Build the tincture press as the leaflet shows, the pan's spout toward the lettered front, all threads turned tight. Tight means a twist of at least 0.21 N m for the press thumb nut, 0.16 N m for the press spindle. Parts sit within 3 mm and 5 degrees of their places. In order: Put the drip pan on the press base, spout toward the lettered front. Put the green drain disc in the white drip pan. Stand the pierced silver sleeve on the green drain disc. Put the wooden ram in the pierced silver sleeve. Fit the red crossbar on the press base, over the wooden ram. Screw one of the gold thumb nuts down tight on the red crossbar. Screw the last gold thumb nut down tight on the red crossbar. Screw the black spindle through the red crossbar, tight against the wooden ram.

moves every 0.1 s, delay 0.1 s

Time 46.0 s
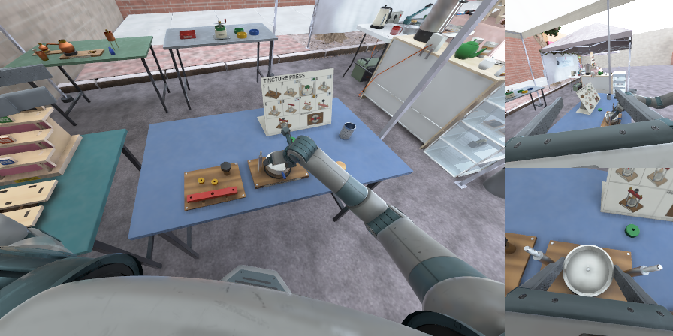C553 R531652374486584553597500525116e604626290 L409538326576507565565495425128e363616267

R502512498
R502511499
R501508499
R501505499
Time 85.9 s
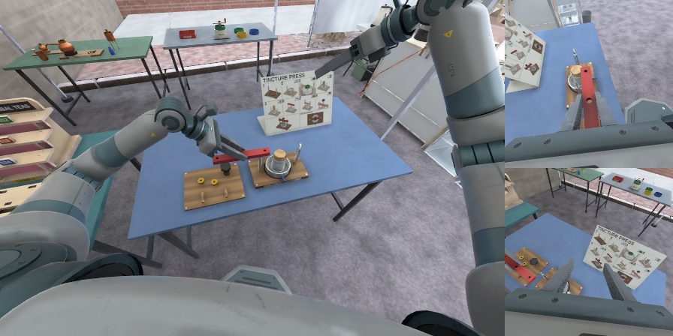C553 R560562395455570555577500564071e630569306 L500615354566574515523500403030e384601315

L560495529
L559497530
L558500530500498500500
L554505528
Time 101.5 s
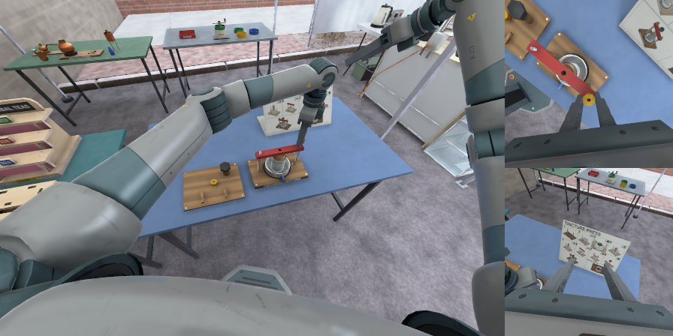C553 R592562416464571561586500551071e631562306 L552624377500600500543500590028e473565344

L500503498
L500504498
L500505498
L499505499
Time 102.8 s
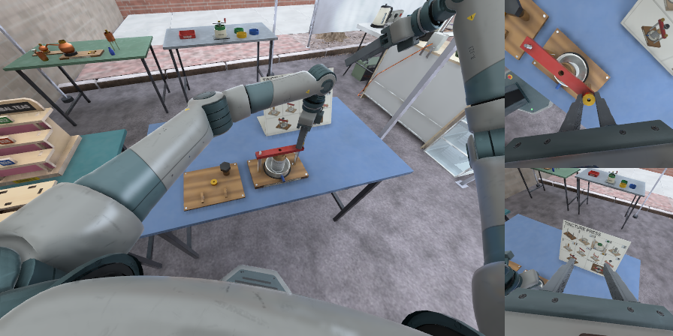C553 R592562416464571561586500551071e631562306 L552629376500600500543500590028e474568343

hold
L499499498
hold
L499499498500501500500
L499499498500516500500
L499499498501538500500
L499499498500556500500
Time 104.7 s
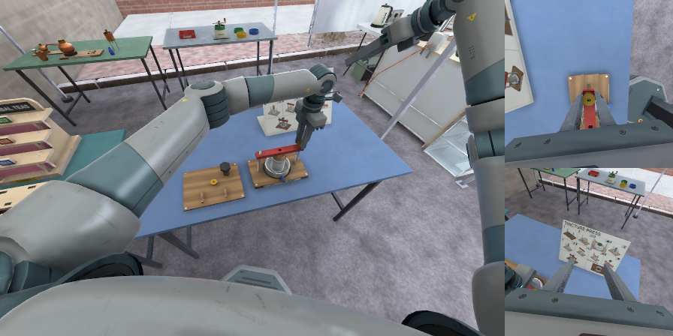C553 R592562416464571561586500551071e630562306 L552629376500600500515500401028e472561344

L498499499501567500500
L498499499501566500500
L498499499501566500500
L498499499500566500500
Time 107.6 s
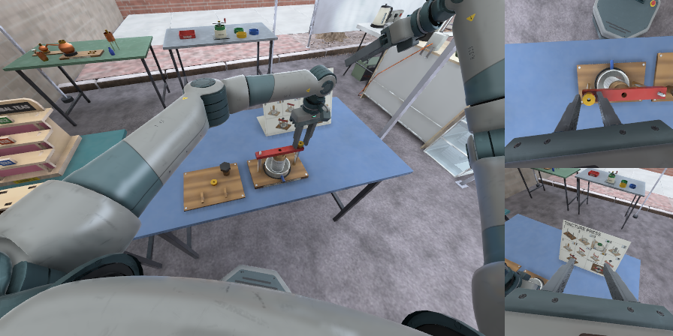C553 R592562416464571561586500551071e631562306 L552629376499600500415500447039e473561344

L499499498500433499500
L498499499500433499500
L498499499500433500500
L499498499500432500500
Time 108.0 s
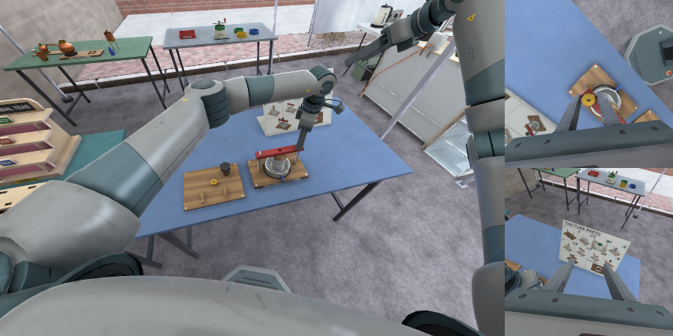C553 R592562416464571561586500551071e631562306 L552629376500600500481500402039e473562344

L499498499500432500500
L499498499501432500500
L498499499501433500500
L499499499501433500500
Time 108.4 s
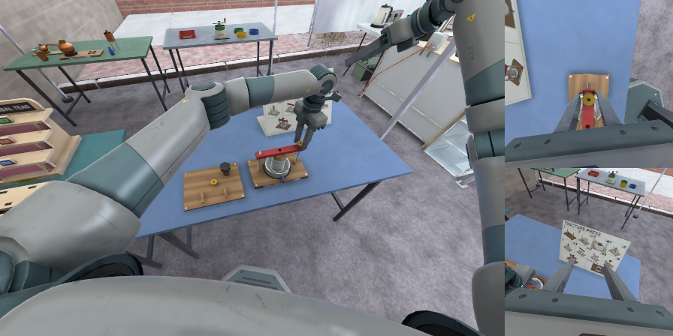C553 R592562416464571561586500551071e631562306 L552629376500600500559500420039e473563344

L499500498500433499500
L499499499500432499500
L499499499500432499500e503509498
L499499499500432500500
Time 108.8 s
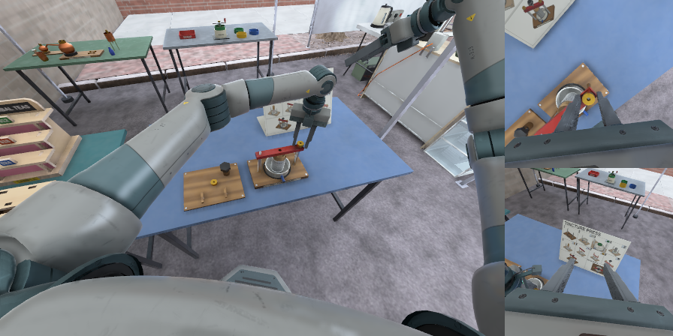C553 R592562416464571561586500551071e631562306 L552629376500600500599500489039e473564344

L499499498500433500500
L498499499500433500500
L498499499500433500500
L498499499500432500500
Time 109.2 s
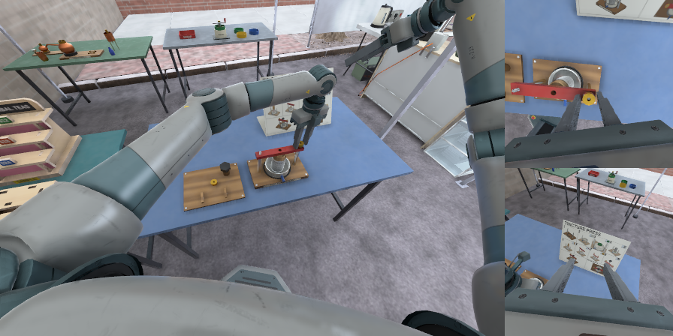C553 R592562416464571561586500551071e630562306 L552629376500600500576500565039e473567344

L499499499500432500500
L499499499500433500500
L499499499500449500500
L499499499500471500500
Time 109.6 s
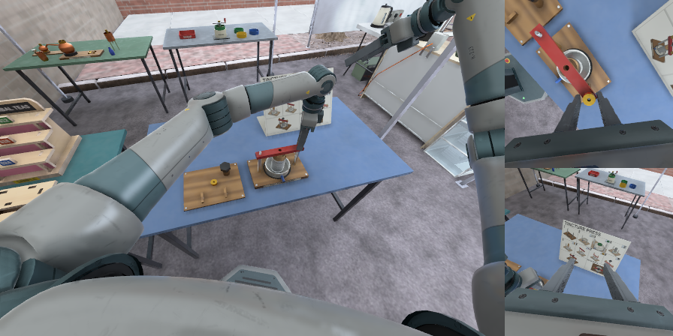C553 R592562416464571561586500551071e631562306 L552629376500600500505500600039e474569343

hold
L499499498500498500483
hold
hold
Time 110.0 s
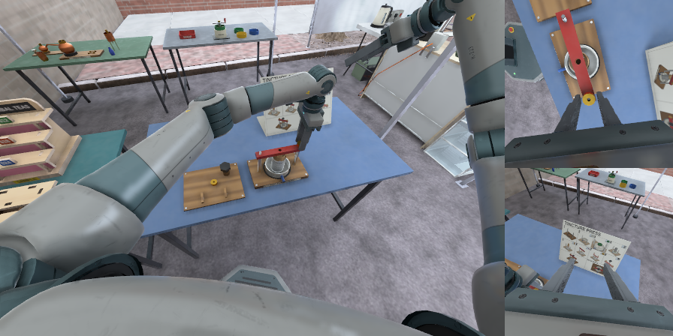C553 R592562416464571561586500551071e631562306 L552629376500600500489500599028e474569343

hold
hold
L498499499500517500492
L498499499500539500500
L498499499500558500500
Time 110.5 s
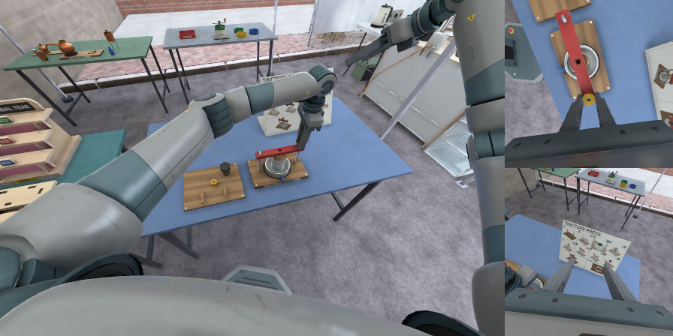C553 R592562416464571561586500551071e631562306 L552629376500600500499500600028e474568343

L499499499500565500500
L499499499500567500500
L499499498500568500500
L499499499500568500500
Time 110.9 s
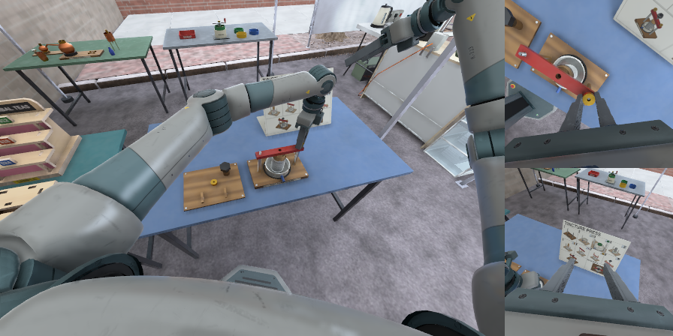C553 R592562416464571561586500551071e631562306 L552629376500600500570500572028e473566344

L499499499500568500500
L498499499500568500500e503498500
L498499499500568500500
L498499499500568500500
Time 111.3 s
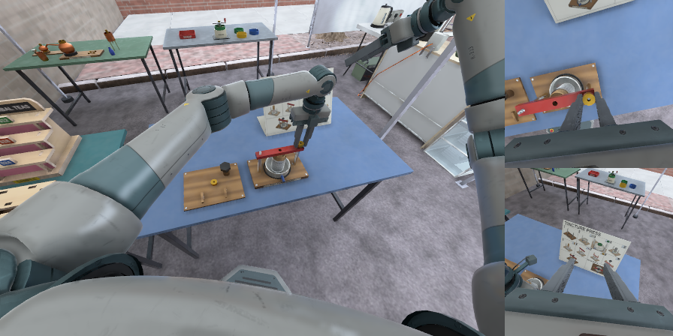C553 R592562416464571561586500551071e631562306 L552629376500600500600500497028e473564344

L499499499500568500500
L499499498500568500500
L499499498500568500500
L499499499500568500500
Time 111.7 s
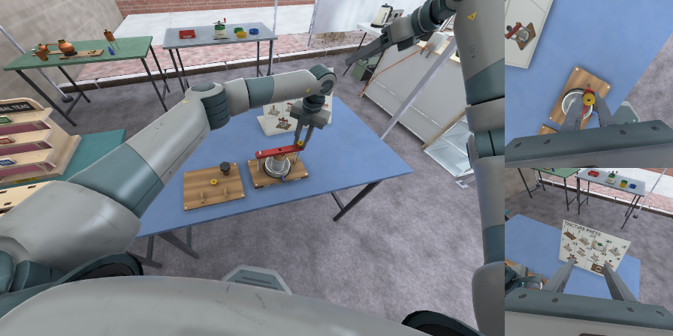C553 R592562416464571561586500551071e631562306 L552629376500600500566500425028e473562344

L499499499500568500500
L498499499500568500500
L498499499500568500500
L498499499500568500500
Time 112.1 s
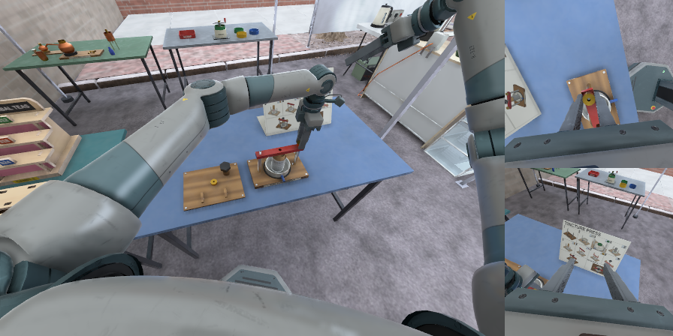C553 R592562416464571561586500551071e631562306 L552629376500600500489500401028e472561344

L499499499501568500500
L499499499501568500500
L499499499500568500500
L499499499500568500500
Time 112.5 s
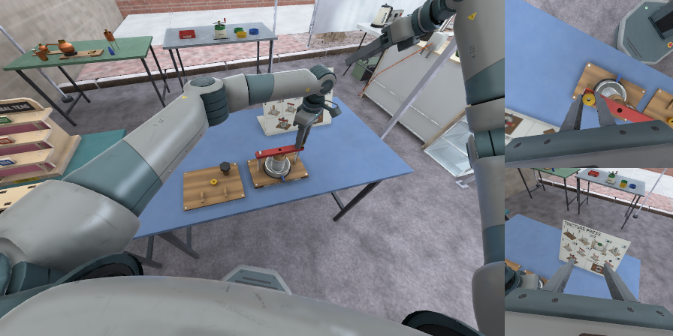C553 R592562416464571561586500551071e630562306 L552629376500600500420500441028e473559345

L499499499501568500500
L499499499501568500500
L499499499500568500500
L498499499500568500500
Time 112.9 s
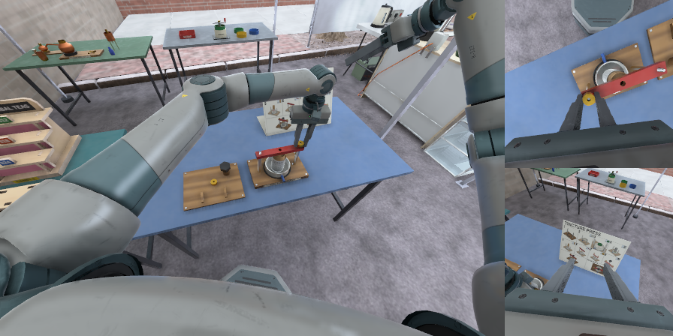C553 R592562416464571561586500551071e631562306 L552629376500600500402500519028e473558345

L498499499500567500500
L498499499500551500500
L499498499500529500500
hold
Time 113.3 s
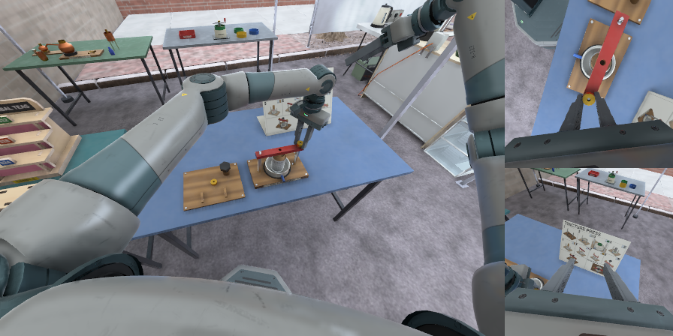C553 R592562416464571561586500551071e630562306 L552629376500600500439500579028e472558345

hold
hold
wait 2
L498498499501500500511
hold
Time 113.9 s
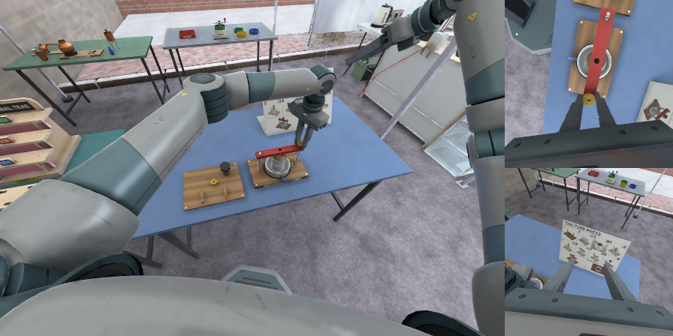C553 R592562416464571561586500551071e630562306 L552629376500600500443500582028e473558345

hold
L499499498
L499500498500493500500
L499500498500473500500
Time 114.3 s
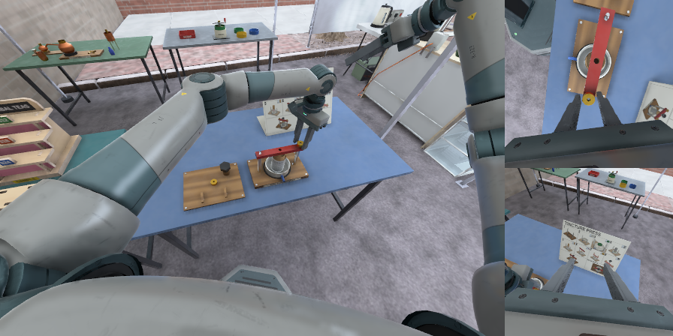C553 R592562416464571561586500551071e631562306 L552629376500600501442499582039e472557345

L499499499500452500500
L499499499500438499500e505507499
L499499499500434499500
L498499499500432499500
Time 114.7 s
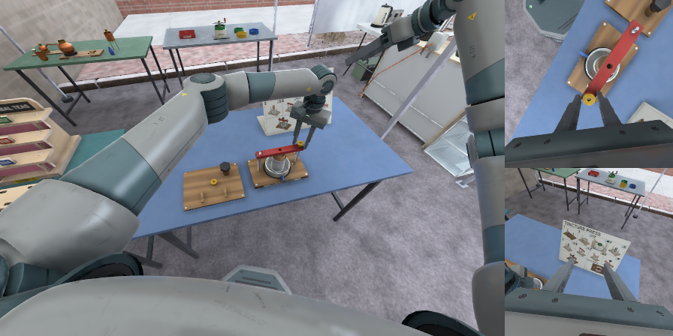C553 R592562416464571561586500551071e630562306 L552629376500600500408500538039e473559345

L498498499500432499500
L499499499500432500500
L499499499500433500500
L499499499500433500500
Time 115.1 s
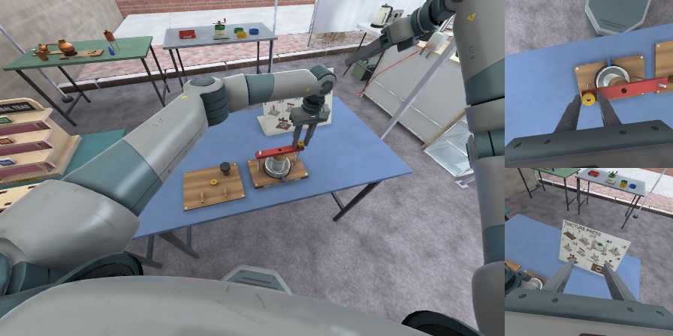C553 R592562416464571561586500551071e631562306 L552629376500600500409500458039e473560344

L498499499500432499500
L498499499500432499500
L499499499500432499500
L499499499500433500500
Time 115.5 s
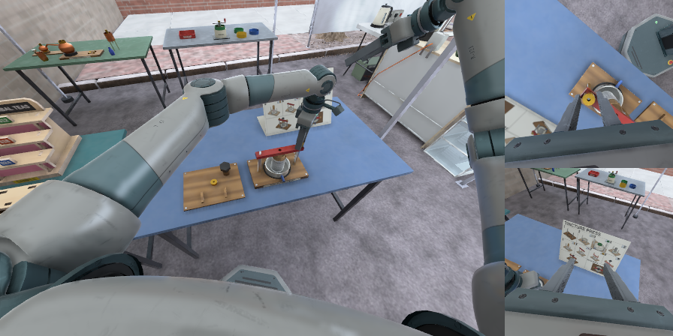C553 R592562416464571561586500551071e631562306 L552629376500600500469500405039e472561344

L499499498500433500500
L499499498500433500500e504508498
L499499499501432500500
L499499499501432500500
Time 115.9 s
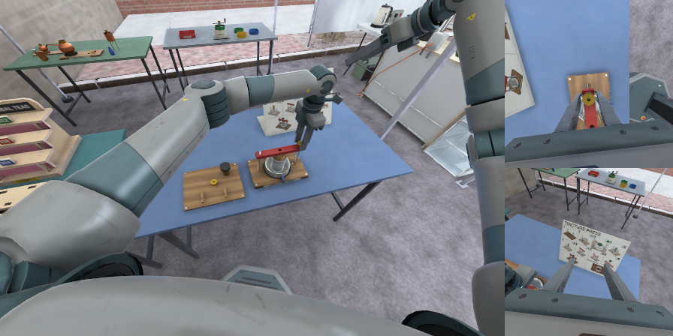C553 R592562416464571561586500551071e630562306 L552629376500600500548500412039e473563344

L498499499500432500500
L499499498500433499500
L499498499500433499500
L499498499501433500500
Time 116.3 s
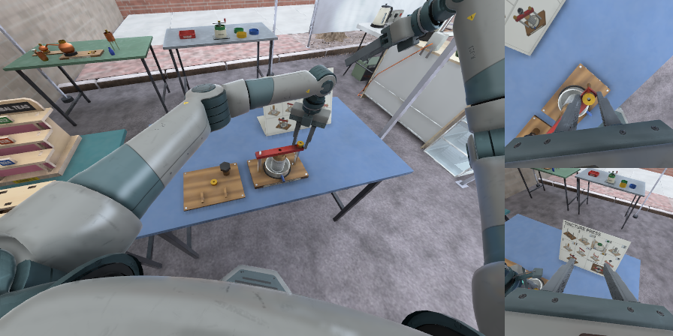C553 R592562416464571561586500551071e631562306 L552629376500600500597500476039e473564344

L498499499500432500500
L499499499500432500500
L499499499500432500500
L499499499500432500500
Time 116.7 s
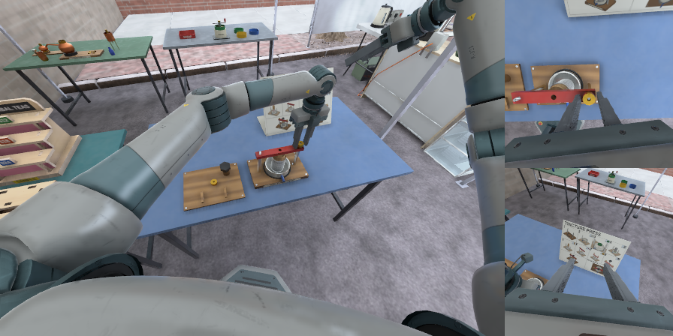C553 R592562416464571561586500551071e631562306 L552629376500600500584500555039e473566344

L499499498500433500500e505509497
L499499499500433500500
L499499499500439500500
L499499499500459500500
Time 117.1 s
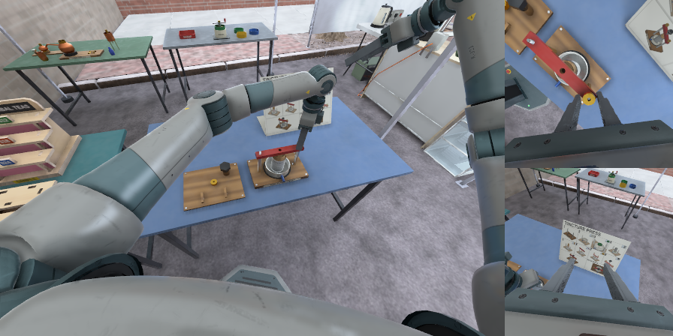C553 R592562416464571561586500551071e631562306 L552629376500600500517500598039e474568343

hold
hold
L498499499500500500483
hold
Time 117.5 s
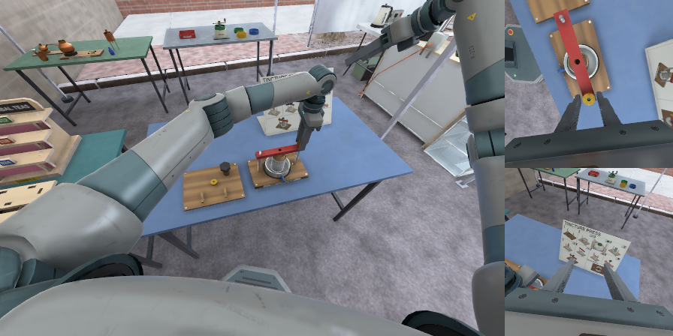C553 R592562416464571561586500551071e630562306 L552629376500600500491500600037e474569343

hold
hold
L498499498500507500493
L498499498500527500500
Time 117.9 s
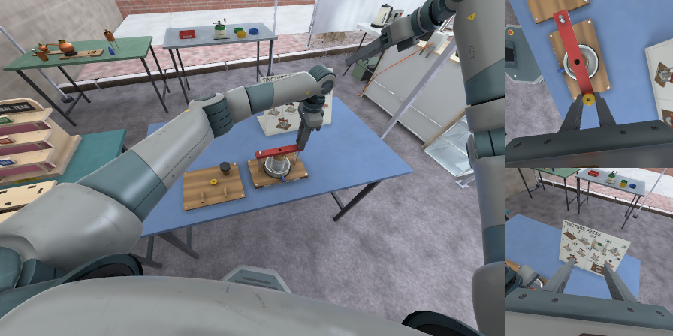C553 R592562416464571561586500551071e630562306 L552629376500600500493500600028e474569343

L498499498500548500500
L498499498500562500500
L498499499500567500500
L498499499500568500500
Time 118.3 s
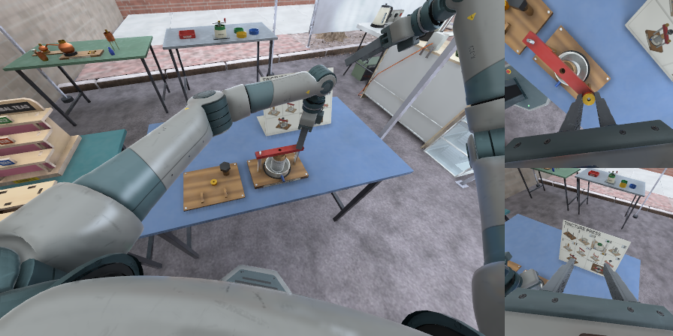C553 R592562416464571561586500551071e630562306 L552629376500600500555500584028e473567343

L498499499500568500500
L498499499500568500500
L498499499500569500500
L499499499500568500500
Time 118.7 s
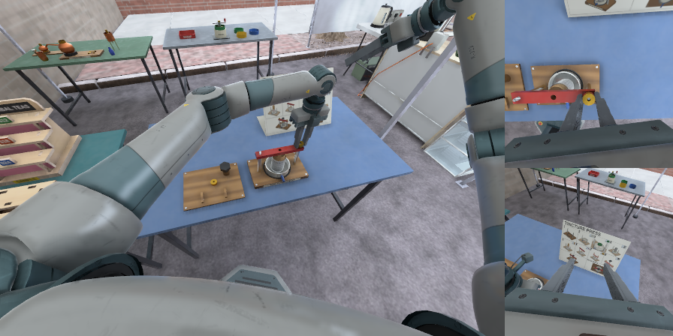C553 R592562416464571561586500551071e630562306 L552629376500600500599500516028e473564344

L499499499500568500500
L499499499500568500500
L499499499500568500500
L499499499500567500500
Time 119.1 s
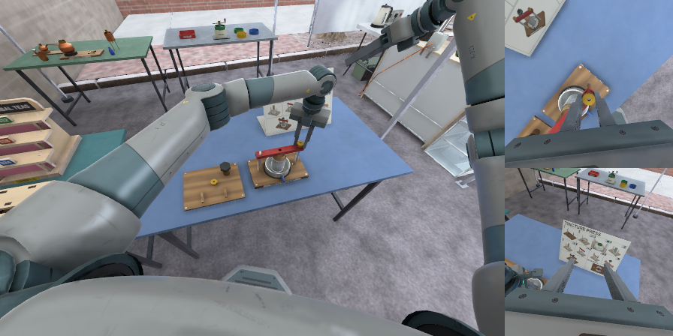C553 R592562416464571561586500551071e631562306 L552629376500600500579500438028e473562344

L499499499500567500500
L499499499500567500500
L499499499500568500500
L499499499500568500500
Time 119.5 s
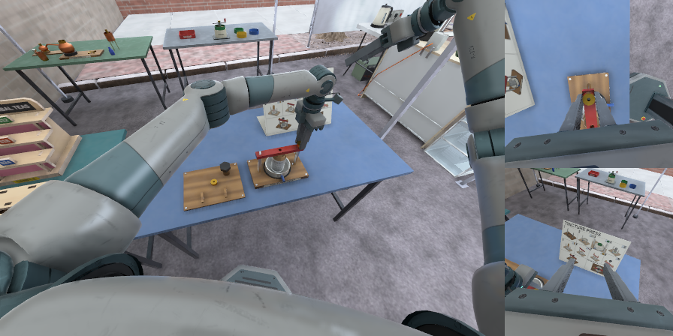C553 R592562416464571561586500551071e631562306 L552629376500600500509500400028e473561344

L499499499500568500500
L499499499500568500500
L499499498501568500500
L499499498501567500500
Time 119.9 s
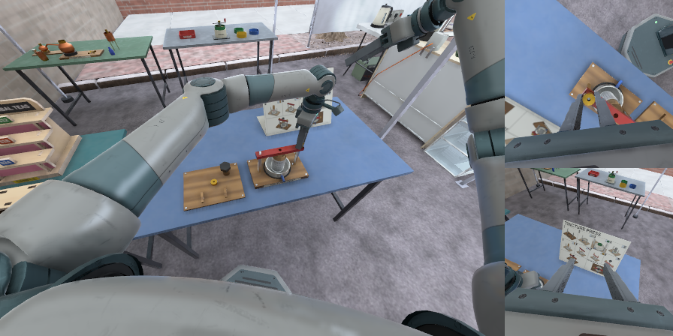C553 R592562416464571561586500551071e631562306 L552629376500600500433500426028e473560345

L499499498500567500500
L499499498500567500500
L499499498500568500500
L499499498500568500500
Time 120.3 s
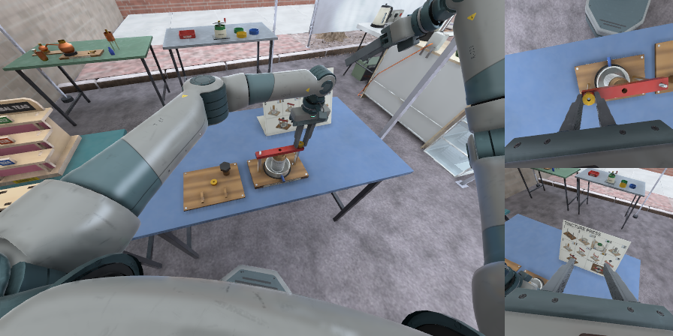C553 R592562416464571561586500551071e631562306 L552629376500600500400500498028e472559345

L499499498500568500500
L498499498500568500500
L498499498500561500500
L498499498500540500500
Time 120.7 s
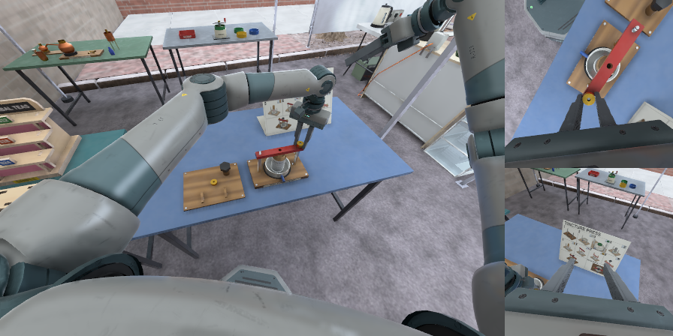C553 R592562416464571561586500551071e631562306 L552629376500600500430500571028e472558345

L498499498500519500500
hold
hold
hold
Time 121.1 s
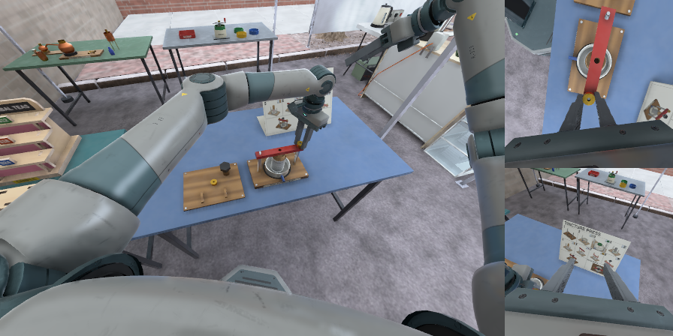C553 R592562416464571561586500551071e630562306 L552629376500600500443500582028e472558345

L498499498500499500511
hold
hold
hold
L499499500501493500500
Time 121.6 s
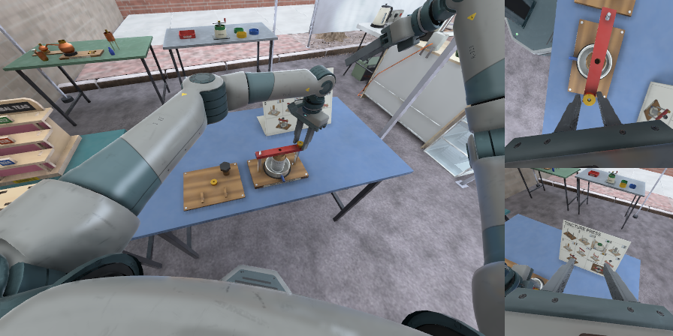C553 R592562416464571561586500551071e631562306 L552629376500600500442500582039e472558345

L499499500501473500500e505506499
L499498499500452500500
L499499498500438500500
L499498499500433500500
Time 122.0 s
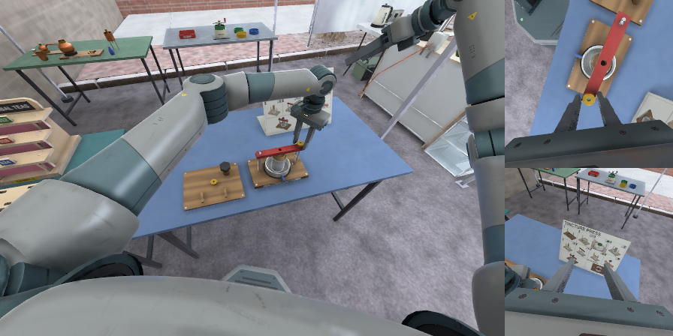C553 R592561416464571561586500551071e630562306 L552629376500600500417500556039e472558345

L499499499500432500500
L499499499500432499500
L499499499500433499500
L498499499500433499500
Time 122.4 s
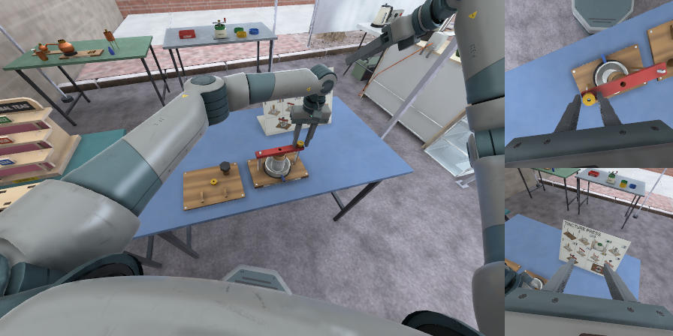C553 R592561416464571561586500551071e630562306 L552629376500600500403500477039e473559345

L498499499500433500500
L498499499500432500500
L499499499500432500500
L499499499500432500500
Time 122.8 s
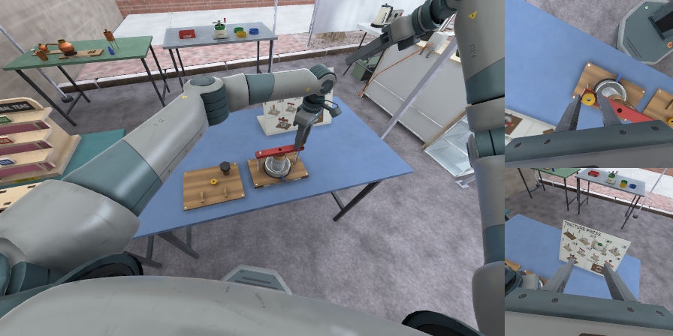C553 R592561416464571561586500551071e630562306 L552629376500600500450500413039e473560345

L499499499500433500500e503508497
L499499499501433500500
L499499499501433500500
L499499498501432500500
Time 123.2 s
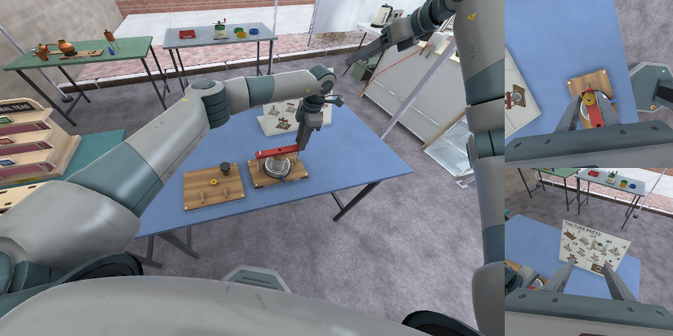C553 R592563416464571561586500551071e631563306 L552630376500600500530500405039e473563344

L499499498500432499500
L499499499500432499500
L498499499500432499500
L498498499500433500500
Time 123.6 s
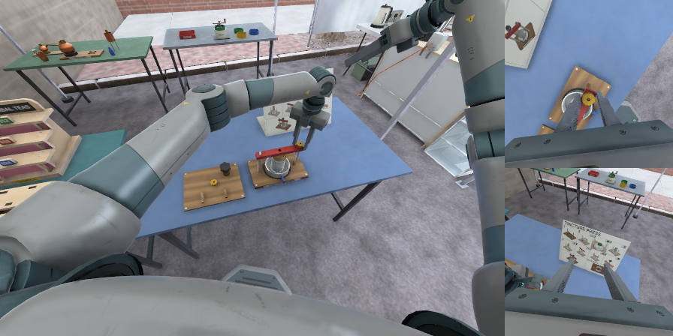C553 R592563416464571561586500551071e631563306 L552630376500600500590500457039e473564344

L499498499500433500500
L499499499500433500500
L499499499500432500500
L499499499500432500500
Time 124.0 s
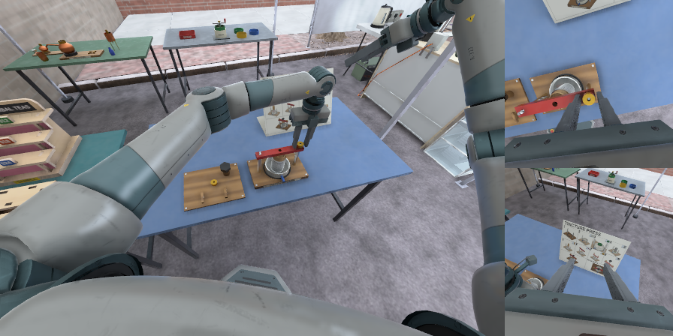C553 R592563416464571561586500551071e631563306 L552630376500600500593500537039e473566344

L499499499500432500500
L499499498500433500500
L499499498500433500500e505510497
L499499499500439500500
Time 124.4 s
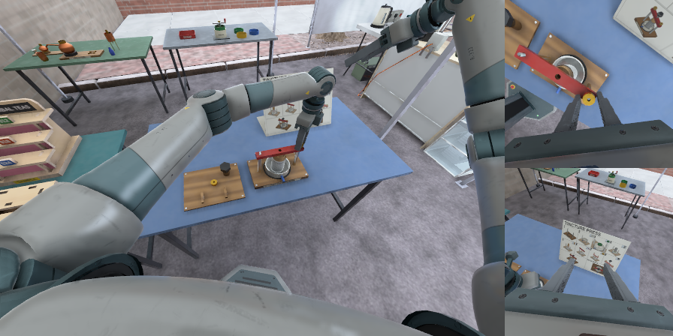C553 R592563416464571561586500551071e631563306 L552630376500600500536500593039e473568343

L498499499500459500500
hold
hold
L499499498500500500483
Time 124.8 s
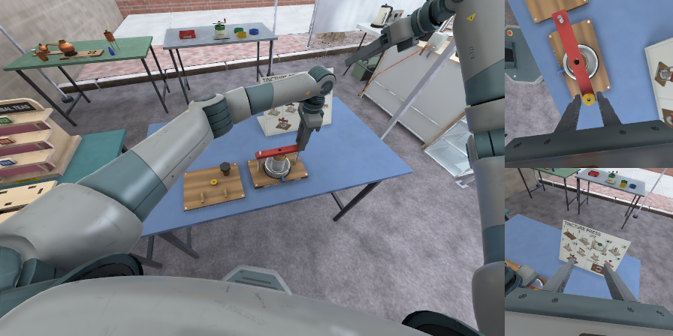C553 R592562416464571561586500551071e631562306 L552630376500600500491500600039e473569343

hold
hold
hold
L499499499500507500493
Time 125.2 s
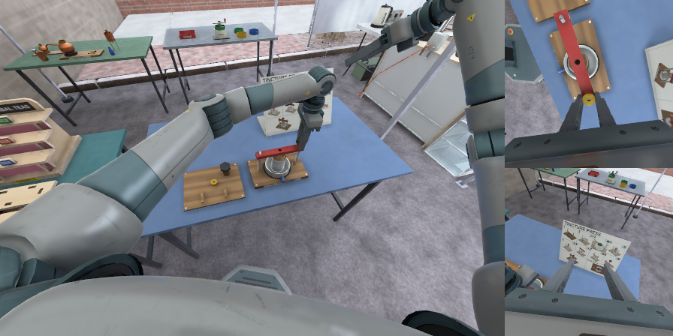C553 R592562416464571561586500551071e631562306 L552630376500600500491500600028e474569343

L499499499500527500500
L499499499500548500500
L499499499500562500500
L499499499500567500500
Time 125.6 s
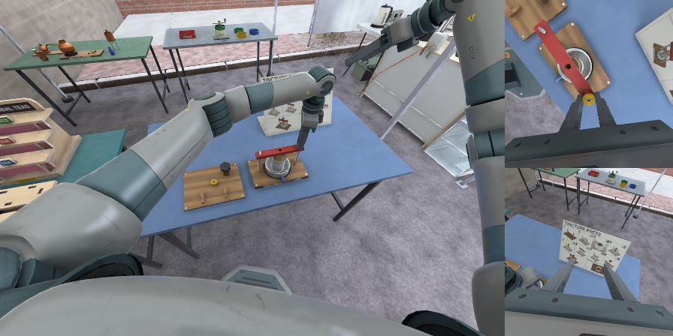C553 R592562416464571561586500551071e631562306 L552630376500600500537500593028e473568343

L499499498500568500500
L499499498500568500500
L499499498500567500500
L499499498500567500500
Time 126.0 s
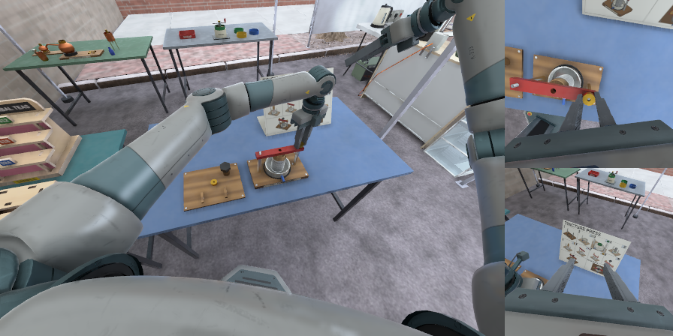C553 R592562416464571561586500551071e631562305 L552630376500600500593500536028e473565344

L499499498500568500500
L499499498500568500500
L499499498500568500500
L498499498500567500500
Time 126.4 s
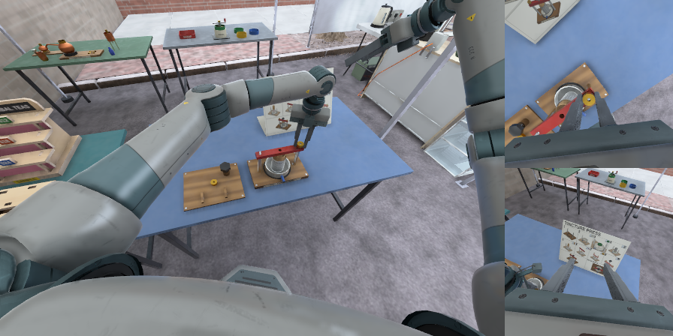C553 R592562416464571561586500551071e631562305 L552630376500600500590500456028e473563344

L498499498500567500500
L498499498501568500500
L498499498501568500500
L498499498500568500500
